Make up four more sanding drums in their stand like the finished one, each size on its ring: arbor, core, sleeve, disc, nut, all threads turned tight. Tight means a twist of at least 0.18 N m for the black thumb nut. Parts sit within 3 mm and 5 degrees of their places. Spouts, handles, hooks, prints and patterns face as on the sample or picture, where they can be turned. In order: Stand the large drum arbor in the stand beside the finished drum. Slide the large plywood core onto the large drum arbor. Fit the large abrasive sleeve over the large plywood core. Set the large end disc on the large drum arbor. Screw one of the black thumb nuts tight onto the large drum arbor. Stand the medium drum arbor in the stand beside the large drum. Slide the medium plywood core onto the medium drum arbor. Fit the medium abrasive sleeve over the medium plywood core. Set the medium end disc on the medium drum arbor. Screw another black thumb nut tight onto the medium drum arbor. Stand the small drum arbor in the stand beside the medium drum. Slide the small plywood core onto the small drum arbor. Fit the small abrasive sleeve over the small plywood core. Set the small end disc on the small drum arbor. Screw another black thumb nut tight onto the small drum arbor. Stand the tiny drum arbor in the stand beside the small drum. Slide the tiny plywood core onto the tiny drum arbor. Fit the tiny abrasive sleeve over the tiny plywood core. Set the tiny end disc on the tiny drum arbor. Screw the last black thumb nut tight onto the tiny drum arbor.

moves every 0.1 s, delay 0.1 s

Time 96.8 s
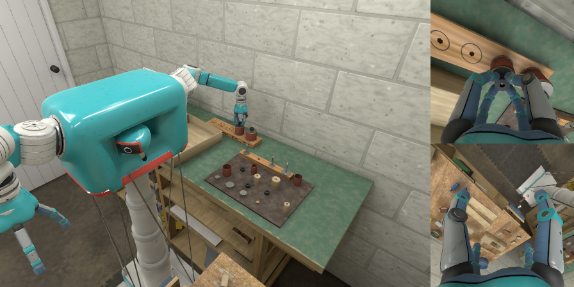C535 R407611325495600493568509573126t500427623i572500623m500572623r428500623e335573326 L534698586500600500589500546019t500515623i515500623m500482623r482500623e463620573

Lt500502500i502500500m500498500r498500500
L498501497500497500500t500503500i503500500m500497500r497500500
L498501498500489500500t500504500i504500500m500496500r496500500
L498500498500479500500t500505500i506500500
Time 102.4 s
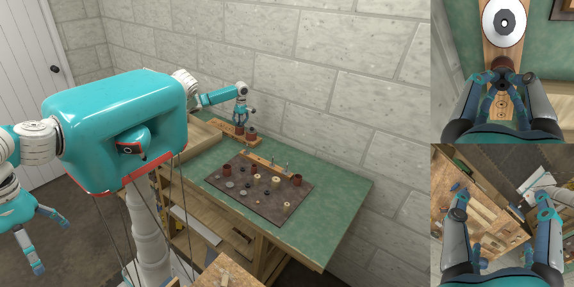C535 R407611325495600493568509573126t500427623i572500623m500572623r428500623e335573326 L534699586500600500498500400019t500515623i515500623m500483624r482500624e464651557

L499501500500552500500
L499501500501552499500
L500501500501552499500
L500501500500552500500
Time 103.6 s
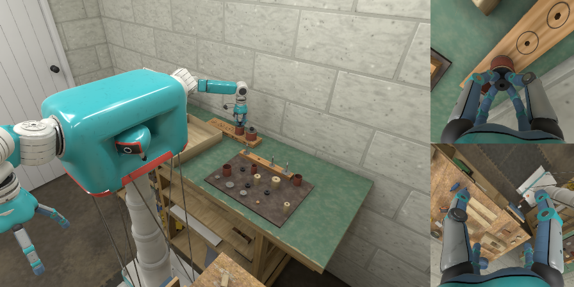C535 R407611325495600493568509573126t500427623i572500623m500572623r428500623e335573326 L533699586499600500425499566019t500515623i515500623m500483624r482500624e461631570

L500501498501553500500
L500501498501552500500
L500501498500552500500
L500501498500552500500
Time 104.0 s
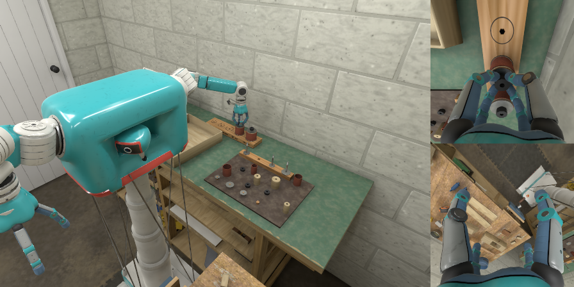C535 R407611325495600493568509573126t500427623i572500623m500572623r428500623e335573326 L534699586500600501493499600019t500515623i515500623m500482624r482500624e462625572

L499501497500552500500
L499501497500552499500
L499501497500548499500
L499501497500530500500
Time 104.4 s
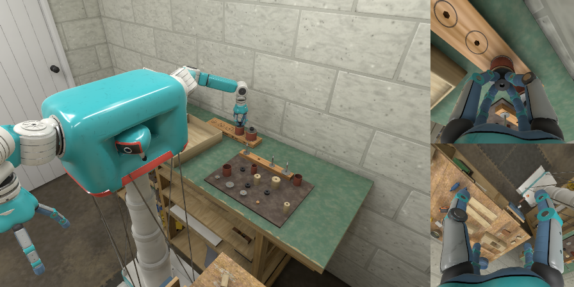C535 R407611325495600493568509573126t500427623i572500623m500572623r428500623e335573326 L534699586500600500573500568019t500515623i515500623m500482624r482500624e463621573

L499501498500511500500
hold
hold
L498501497500496500500t500492496i489500495m499513494r513500494
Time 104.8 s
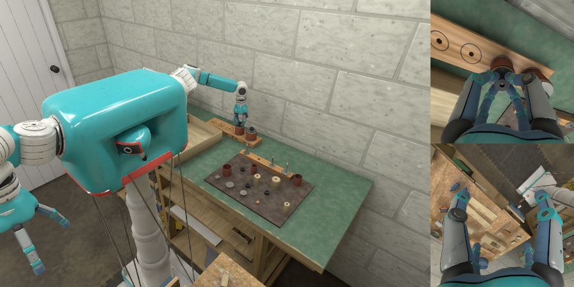C535 R407611325495600493568509573126t500427623i572500623m500572623r428500623e335573326 L534699586500600500589500546019t500515623i515500623m500482624r482500624e463620573

L498501497500494500500t500497499i496500499m500504499r505500499
L499501498500496500500t500501500i501500500m500499500r499500500
L499501498500497500500t500502500i502500500m500498500r498500500
L498501497500489500500t500503499i503500499m500497499r497500499
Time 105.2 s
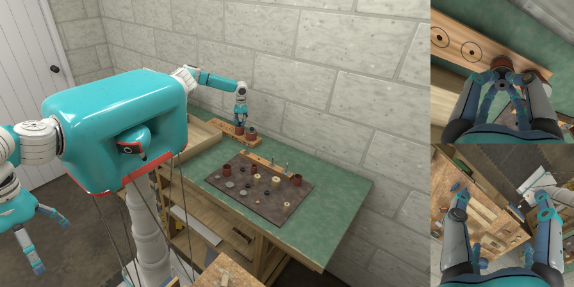C535 R407611325495600493568509573126t500427623i572500623m500572623r428500623e335573326 L534699586500600500586500550022t500516623i516500624m500481624r481500624e463620573

L498501497500479500500t500504500i504500500m500496500r496500500
L499500498500465500500t500505500i505500500m500497500r497500500
L499500498500454500500t500503501i505500500
L498500498500449500500t500501500i502500499r500500499
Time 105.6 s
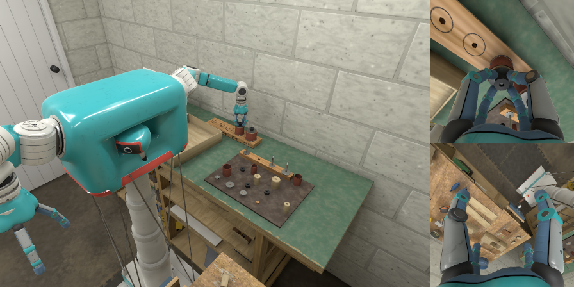C535 R407611325495600493568509573126t500427623i572500623m500572623r428500623e335573326 L534699586500600500573500569028t500520623i520500623m500478624r478500624e463621573

L499500498500448500500i501500500m500500499
L498500499500448500500
L498500499500448500500
L499500498499447500500i499500500
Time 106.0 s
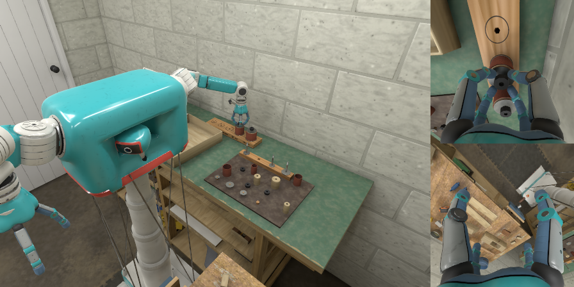C535 R407611325495600493568509573126t500427623i572500623m500572623r428500623e335573326 L534699586500600501495499600031t500522623i523500623m500478623r478500623e462625571

L499500498499447500500
L498501498500448500500e514520492
L498500498500448500500
L499500498499448500500
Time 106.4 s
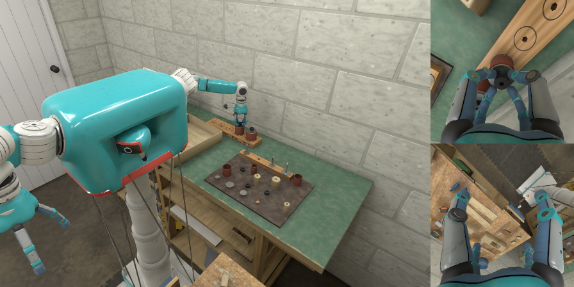C535 R407611325495600493568509573126t500427623i572500623m500572623r428500623e335573326 L534699586500600501425500567031t500522623i522500623m500477623r478500623e461631569

L499500499500448500500
L499500498500448500500
L499500498500448500500
L499500498500448500500
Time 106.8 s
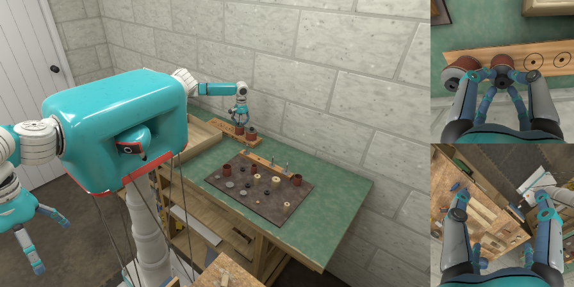C535 R407611325495600493568509573126t500427623i572500623m500572623r428500623e335573326 L534699586500600500400500494031t500522623i522500623m500477623r478500623e461637567

L499500498499447500500
L499500499499447500500
L498501499500448500500
L498500498500448500500
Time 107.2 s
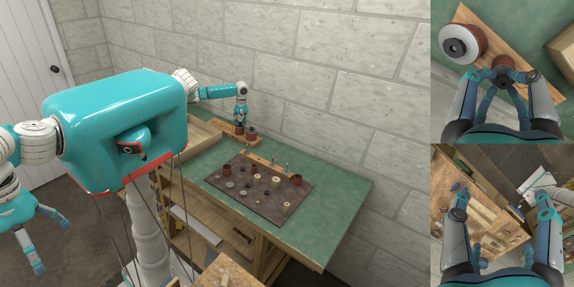C535 R407611325495600493568509573126t500427623i572500623m500572623r428500623e335573326 L534699586499600500427499431031t500522623i522500623m500477623r478500623e462643563

L499500498500448500500
L499500498500448500500
L499500498500448500500
L499500499500448499500
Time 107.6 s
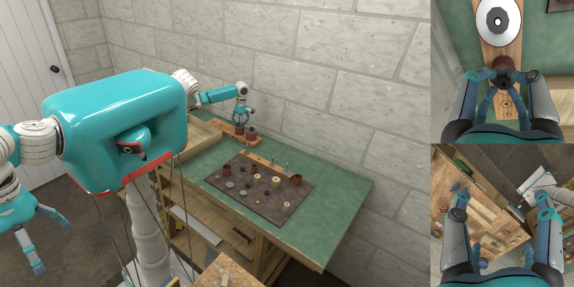C535 R407611325495600493568509573126t500427623i572500623m500572623r428500623e335573326 L534699586499600500497500400031t500522623i522500623m500477623r478500623e464651558

L499500499500448499500
L499500498499448500500
L499500498499448500500
L499500498500448500500
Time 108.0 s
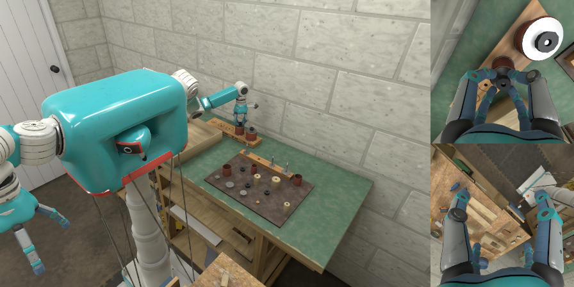C535 R407611325495600493568509573126t500427623i572500623m500572623r428500623e335573326 L534699586500600499576499435031t500522623i522500623m500477623r478500623e468658551

L499500498500452500500
L499499499500470500500
hold
L499500499
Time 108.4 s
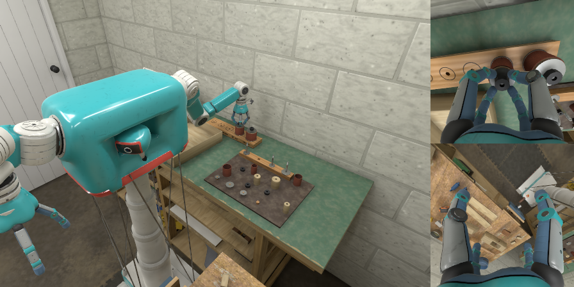C535 R407611325495600493568509573126t500427623i572500623m500572623r428500623e335573326 L534699586500600499600500495031t500522623i522500623m500477623r478500623e473663545

hold
Lt500496500i496500500m500503500r504500500
Lt500495500i495500500m500504500
L499501498i495500500m500504500r504500500
Lt500495500i495500500m500502500r499500500
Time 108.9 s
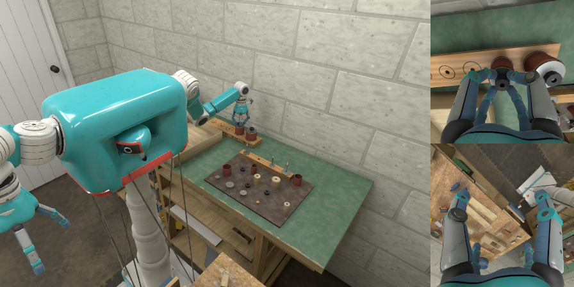C535 R407611325495600493568509573126t500427623i572500623m500572623r428500623e335573326 L534699586500600500600500496028t500520623i521500623m500478623r479500623e473663545

Lt500495500i495500500m500499500r499500500
Lt500499500i494500500
Lt500497498i495500497m500506498r506500498
L498501498500502500500t500494497i491500495m500513495r512500496
L498500498500505500500t500492496i489500493m500515494r514500494
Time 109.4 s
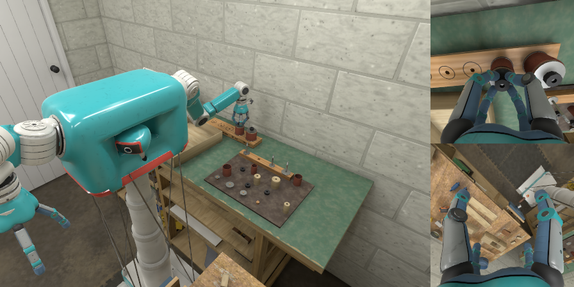C535 R407611325495600493568509573126t500427623i572500623m500572623r428500623e335573326 L534699586500600500600500496023t500515623i515500624m500479623r479500623e473663545

L499500498500514500500t500494497i491500495m500511495r510500496
L499500498500525500500r510500496
L498500498500537500500m500511495r511500495
L498500499500547500500i491499495m500512495
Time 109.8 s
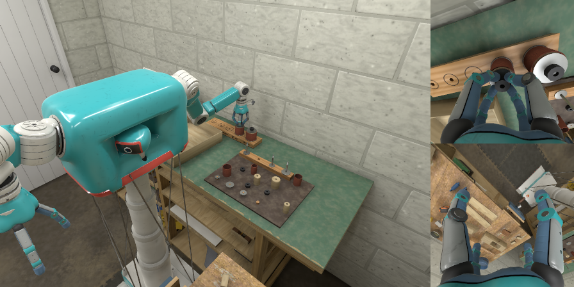C535 R407611325495600493568509573126t500427623i572500623m500572623r428500623e335573326 L534699586500600500598500480020t500514623i514500622m500481623r481500623e472662547

L498500499501551500500t500494497i490499495r512500495
L498500499501551500500t500493496i488499494m500514494r513500494
L498500499500552500500t500492495m500515493r515500493
L498500500500552500500t500492496i487499494
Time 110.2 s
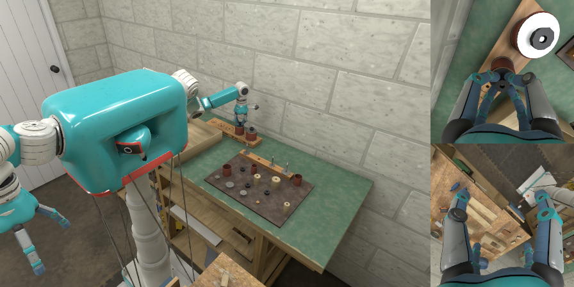C535 R407611325495600493568509573126t500427623i572500623m500572623r428500623e335573326 L534699586500600500554500416020t500514622i514500622m500481623r481500623e467656553

L498500500500552499500i488499494r515499493
L498500500501552499500i488499494r515499493
L498500500501552500500
L498500501501552500500
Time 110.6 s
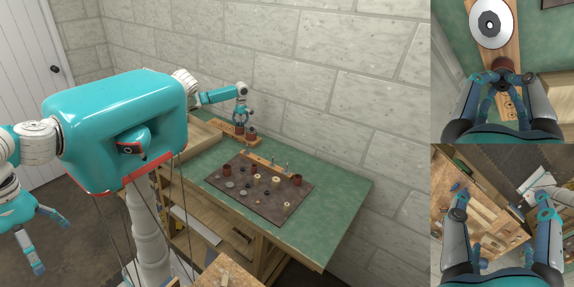C535 R407611325495600493568509573126t500427623i572500623m500572623r428500623e335573326 L534699585500600500478499402020t500514622i514500622m500481623r481500623e463649559

L499500501500552500500
L499500501500552500500
L500501501501552499500
L500501500501552499500
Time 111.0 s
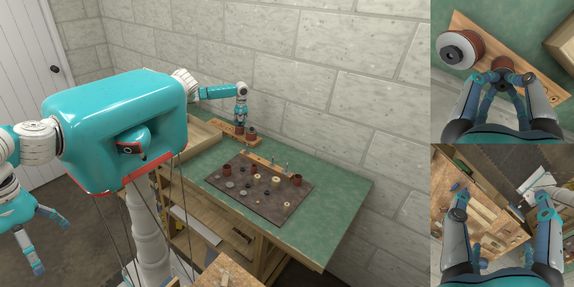C535 R407611325495600493568509573126t500427623i572500623m500572623r428500623e335573326 L534699585499600499416499446020t500514622i514500622m500481623r481500623e462642564

L500500500501552499500
L501501500500552500500
L501501500500553500500i488499494r515499493
L501500499500552499500i488499494r515499493
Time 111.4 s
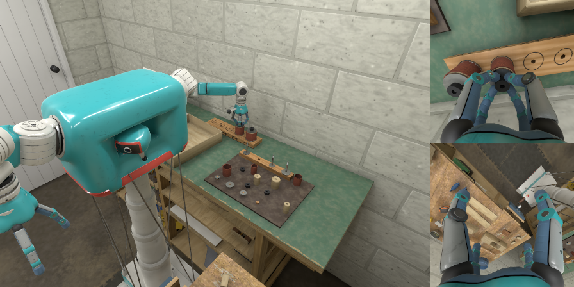C535 R407611325495600493568509573126t500427623i572500623m500572623r428500623e335573326 L533699586499600500402499522020t500514622i514500622m500481622r481500623e461635568

L501501499501552499500i488499494r515499493
L501501499501552499500i488499494r515499493
L501500498500552499500i488498494r515499493
L501500498500553500500i488498494r515499493
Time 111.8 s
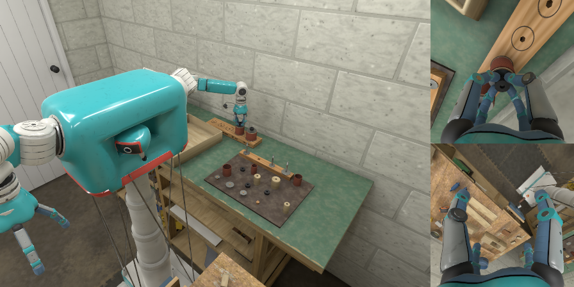C535 R407611325495600493568509573126t500427623i572500623m500572623r428500623e335573326 L533699586500600501446499584020t500514622i514500622m500481623r481500623e461629570

L501501498500552500500i488498494r515499493
L500501497500552499500i488498494r515499493
L500500497500553499500i488498494r515499493
L500500497500552499500i488498494r515498493
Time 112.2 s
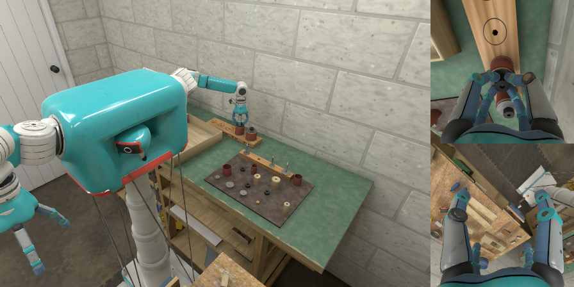C535 R407611325495600493568509573126t500427623i572500623m500572623r428500623e335573326 L534699586500600500522500597020t500514622i514500622m500481623r481500623e462624572

L500501497500552500500i488498494r515498493
L499500497501549500500i488498494r515498493
L499500497500531500500i488498494r515498493
Li488498494r515498493
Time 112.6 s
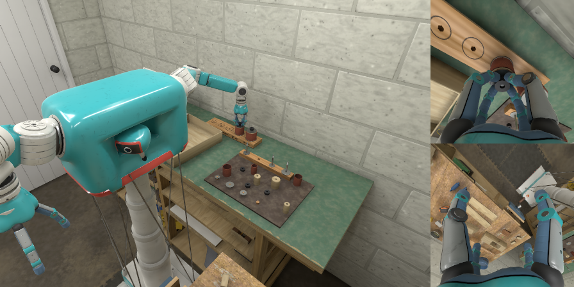C535 R407611325495600493568509573126t500427623i572500623m500572623r428500623e335573326 L534699586500600500579500561020t500514622i514500622m500481623r481500623e463620573

Li488498494r515498493
L498501497500500499500i488498494r515498493
Li488498494r515498493
Li488498494r515498493
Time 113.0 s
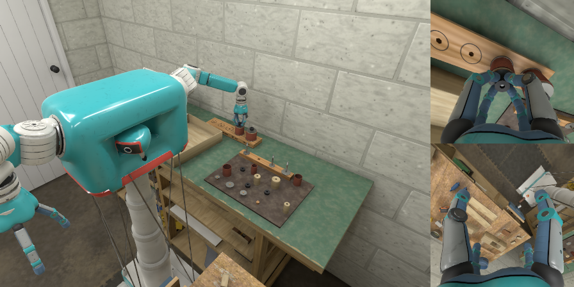C535 R407611325495600493568509573126t500427623i572500623m500572623r428500623e335573326 L534699586500600500589500546020t500514622i514500622m500481623r481500623e463620573

Lt500494497i491498496m500511495r512498495
L498500497500497500500t500498499i497499499m500504499r504499499
L498500497500495500500t500501500i501500500m500499500r499500500
L499501497500496500500t500502500i502500500m500498500r498500500
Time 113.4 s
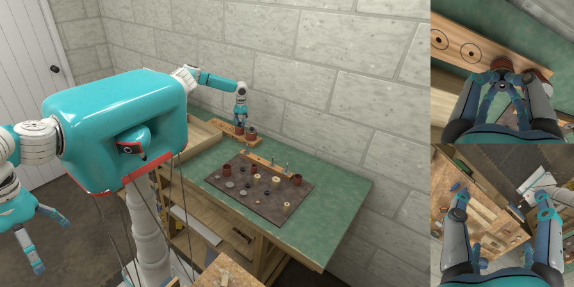C535 R407611325495600493568509573126t500427623i572500623m500572623r428500623e335573326 L534699586501600500588499548020t500514622i515500623m500481623r481500623e463620573

L499501497500496500500t500503500i503500500m500497500r497500500
L498501498500489500500t500503500r497500500
L498500498500479500500m500498500r499500500
L499500498500466500500i501500499m500501500r501500500
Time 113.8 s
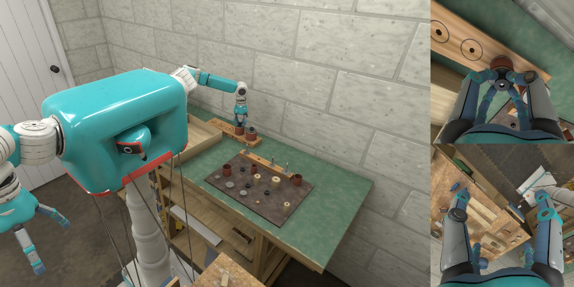C535 R407611325495600493568509573126t500427623i572500623m500572623r428500623e335573326 L534699586501600500580500560027t500518622i519500623m500478623r478500623e463620573

L499500498500454500500
L498500498500449500500
L498500498500448500500
L499500498499448500500i499500500
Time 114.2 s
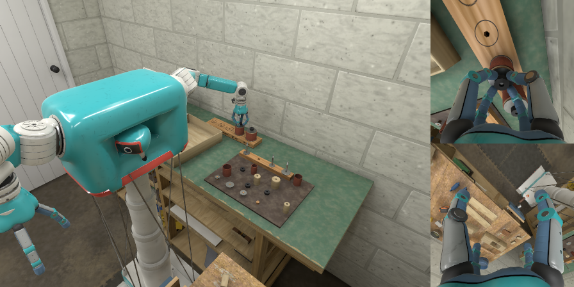C535 R407611325495600493568509573126t500427623i572500623m500572623r428500623e335573326 L534699586501600501524499597027t500519622i520500622m500478623r479500623e462623572

L499500498499448500500
L499500498500448500500t500502500i501500500
L498500499500448500500i502500500
L499500498499448500500
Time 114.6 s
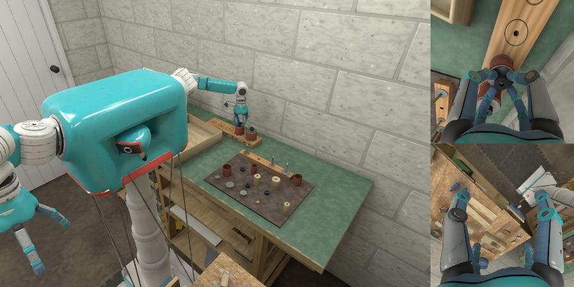C535 R407611325495600493568509573126t500427623i572500623m500572623r428500623e335573326 L534699586500600501448500585028t500520622i520500623m500479623r479500623e462627571

L499500498499448500500r499500500
L498500498500448500500t500501500
L498500499500448501500m500499500e516520491
L499500499499447500500
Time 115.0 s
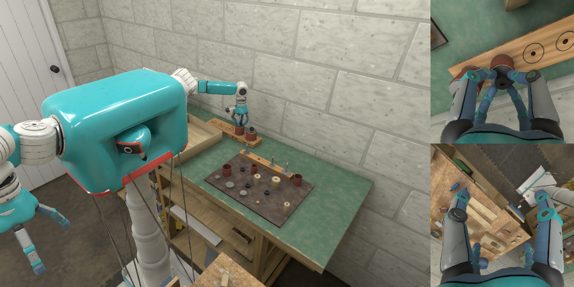C535 R407611325495600493568509573126t500427623i572500623m500572623r428500623e335573326 L534699586500600501403500524029t500521623i521500623m500479623r478500623e461633569

L499501498500448500500
L499501498500448500500
L499500498500448500500t500501501i501500501
L498500498499448500500
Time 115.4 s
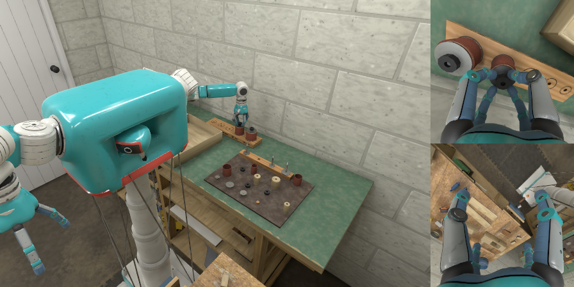C535 R407611325495600493568509573126t500427623i572500623m500572623r428500623e335573326 L534699586499600500415500447030t500522623i521500623m500478623r478500623e462640565

L499500498500448500500
L499500499500449500500
L499499498500449500500
L499500498500448500500
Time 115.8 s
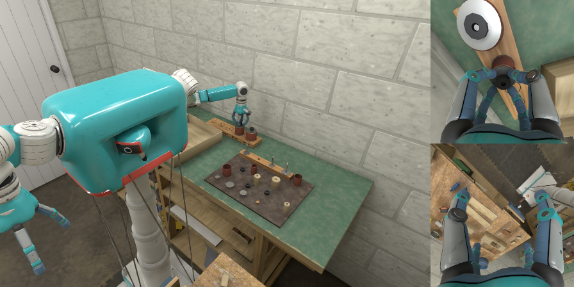C535 R407611325495600493568509573126t500427623i572500623m500572623r428500623e335573326 L534699586499600500468500405031t500523623i523500623m500478623r478500623e463647561

L499500498500448499500
L499500499500448499500
L499500499499448500500
L499500498499448500500
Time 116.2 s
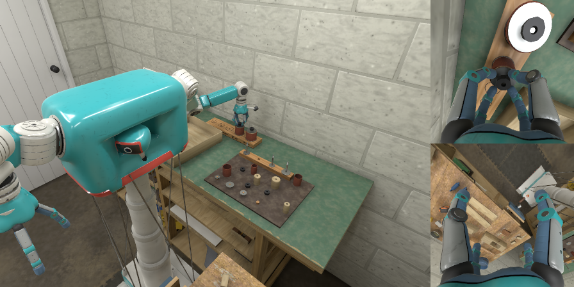C535 R407611325495600493568509573126t500427623i572500623m500572623r428500623e335573326 L534699586500600500554500416031t500523623i523500623m500478623r478500623e465654555

L499500498500448500500
L499500499500448500500
L499500499500452500500
L499500498500470500500
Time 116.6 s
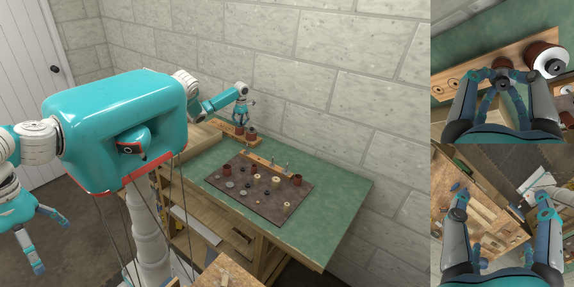C535 R407611325495600493568509573126t500427623i572500623m500572623r428500623e335573326 L534699586500600500595500470031t500523623i523500623m500478623r478500623e471661548

hold
L499500499500499500500
hold
hold
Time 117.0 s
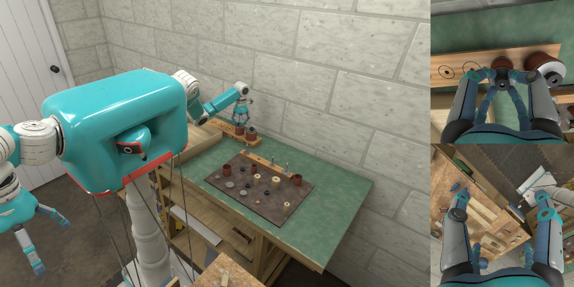C535 R407611325495600493568509573126t500427623i572500623m500572623r428500623e335573326 L534699586500600500600500496031t500523623i523500623m500478623r478500623e473663545

L499500498t500495500i495500500m500504500r504500500
L498501498t500494500i494500500r505500500
Lt500494500i494500500m500505500r505500500
Lt500494500i494500500m500505500r501500500
Lt500494500i494500500m500499500
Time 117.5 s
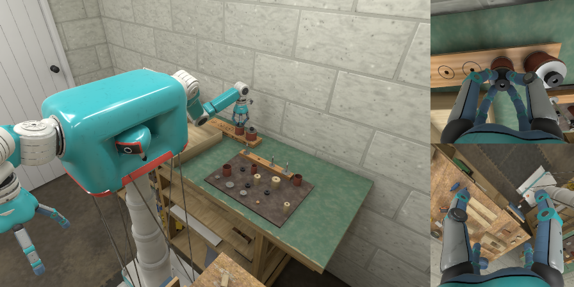C535 R407611325495600493568509573126t500427623i572500623m500572623r428500623e335573326 L534699586500600500600500496024t500518624i519500624m500480623r480500623e473663545

Lt500499499i496500499
L499501499500502500500t500490494i486500492m500516493r516500493
L499502498500505500500t500482489i475500483m500529484r528500484
L499502498500514500500t500482489i475500483m500528484r528500484
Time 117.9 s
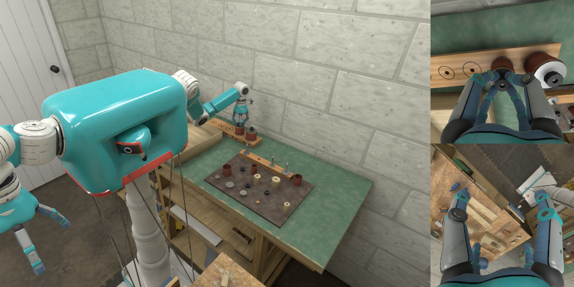C535 R407611325495600493568509573126t500427623i572500623m500572623r428500623e335573326 L534700586500600500600500495021t500515623i515500624m500481623r481500623e473663545

L499502498500525500500r526500484
L499501498500538500500t500480487i473500481m500529481r529500481e500484518
L499501498500549500500t500478486i470500478m500532478r532500478
L498501499500554500500t500476484i468500475m500534475r534500475
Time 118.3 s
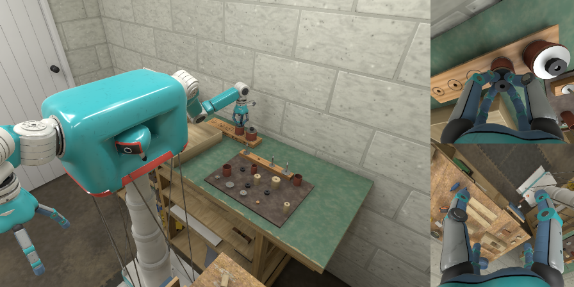C535 R407611325495600493568509573126t500427623i572500623m500572623r428500623e335573326 L534700586500600500591500459018t500514623i514500623m500482623r483500623e470660549

L498501499500554499500
L498502499501553499500
L498502499501553500500
L498501500500554500500
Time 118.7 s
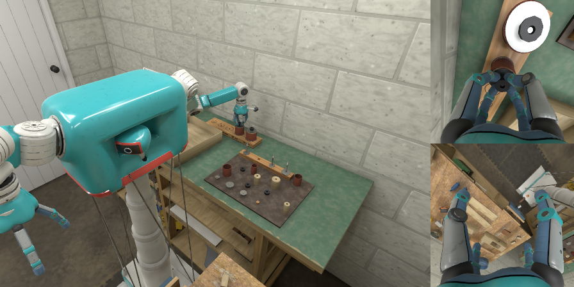C535 R407611325495600493568509573126t500427623i572500623m500572623r428500623e335573326 L534700586500600500533500406018t500514623i514500623m500483622r483500623e465653556

L498502500500554500500
L499502500501554500500
L499502500501554500500
L499502500500554500500
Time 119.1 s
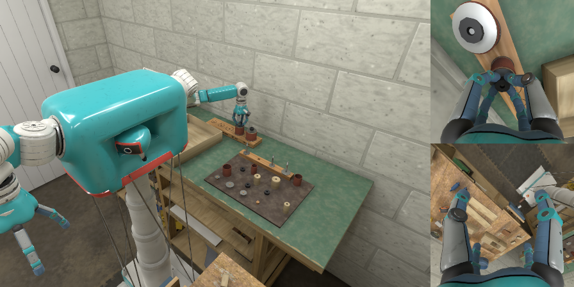C535 R407611325495600493568509573126t500427623i572500623m500572623r428500623e335573326 L534700586499600500454500411018t500514623i514500622m500483622r483500623e463646562

L499502500500555500500
L499502500501554499500
L500502500501554499500
L500502500500555500500
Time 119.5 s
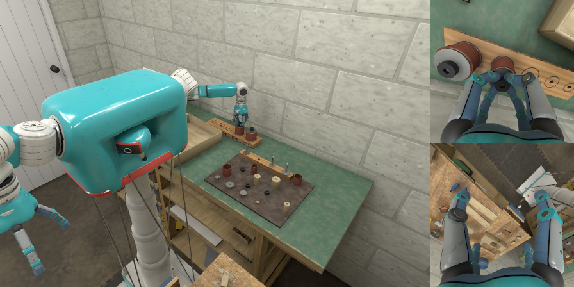C535 R407611325495600493568509573126t500427623i572500623m500572623r428500623e335573326 L534700586499600500404499472018t500514623i514500622m500483622r483500622e461639566

L500502500500555500500
L501502500501554499500
L501502499501554499500
L501502499500554500500
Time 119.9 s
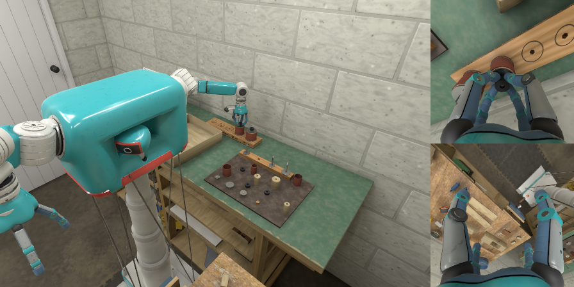C535 R407611325495600493568509573126t500427623i572500623m500572623r428500623e335573326 L533700586499600500414499552018t500514623i514500622m500483622r483500622e461632569

L501502499500554500500
L501502498500554499500
L501502498500554499500
L501502498500555499500
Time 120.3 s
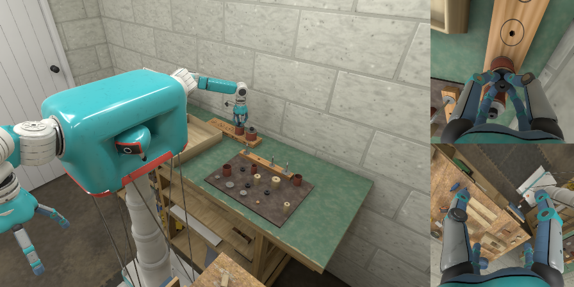C535 R407611325495600493568509573126t500427623i572500623m500572623r428500623e335573326 L533700586499600500478500598018t500514623i514500623m500483622r483500622e462626571

L501502497500552499500i468499475m499534475r534499475
L501502497500533500500i468499475m499534476r534499476
L500502497500512500500i468499476m499534476r534499476
Li468499475m499534476r534499476
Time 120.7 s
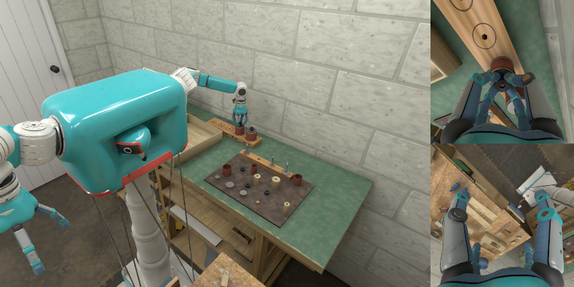C535 R407611325495600493568509573126t500427623i572500623m500572623r428500623e335573326 L534700587500600500543500590018t500514623i514500623m500483622r483500622e463622572

Li468499475m499534475r534499475
Lt500482489i474499483m499527483r527499483
L500500496500497500500t500493497i490500496m500510496r510500496
L500499496500494500500t500501500i501500500m500499500r499500500
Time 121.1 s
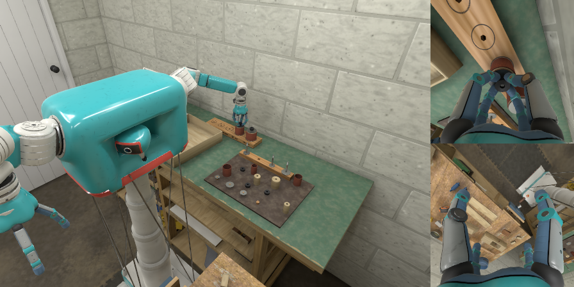C535 R407611325495600493568509573126t500427623i572500623m500572623r428500623e335573326 L534700587500600500545500589018t500514623i514500623m500483623r483500623e463622572

L500500497500496499500t500502500i502500500m500498500r498500500
Lt500503500i503500500m500497500r497500500
L500500497t500503500i503500500m500497500r497500500
L500500497500500500500t500502499i502500499r497500500
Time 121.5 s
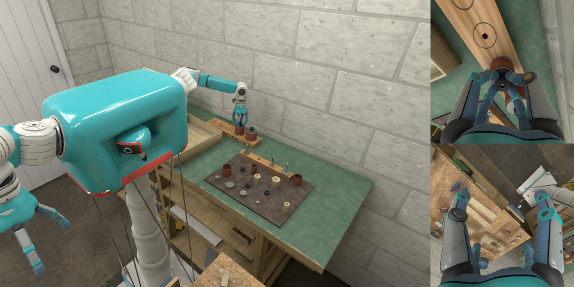C535 R407611325495600493568509573126t500427623i572500623m500572623r428500623e335573326 L534699586500600500540499592024t500517623i517500623m500480623r480500623e462623572

Lt500502499m500500499r500500499
Lt500501500m500501500r501500500
Lm500501500
hold
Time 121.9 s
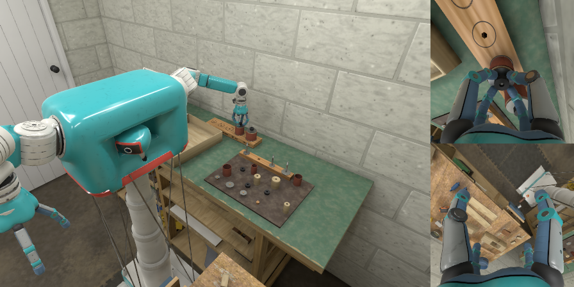C535 R407611325495600493568509573126t500427623i572500623m500572623r428500623e335573326 L534699586500600500540500592028t500520623i520500623m500479623r479500623e463623572

Lt500496500i496500500m500504500r504500500
Lt500495500r505500500
L498499499t500495500i501500500m500504500
Lt500501500m500499500r505500500
Lt500497498i496500498m500504498r503500498
